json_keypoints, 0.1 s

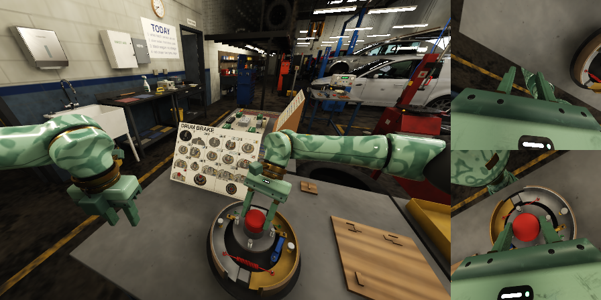R 413 -80 1030, -46 33 -82, 58 81 -1, 54. L 381 242 1069, 1 -1 -100, -3 -100 1, 42. Base. Head 0 31. Camera 158 0 1394, 86 0 -51, 0 -100 0
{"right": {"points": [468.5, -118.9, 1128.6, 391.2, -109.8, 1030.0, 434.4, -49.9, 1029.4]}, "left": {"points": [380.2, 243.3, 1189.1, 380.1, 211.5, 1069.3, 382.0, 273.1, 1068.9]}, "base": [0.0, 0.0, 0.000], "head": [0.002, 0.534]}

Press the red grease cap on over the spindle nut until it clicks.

{"right": {"points": [468.1, -118.8, 1126.1, 393.4, -106.1, 1027.6, 431.3, -53.5, 1027.0]}, "left": {"points": [380.1, 243.0, 1189.1, 379.9, 211.3, 1069.4, 381.9, 272.9, 1068.9]}}
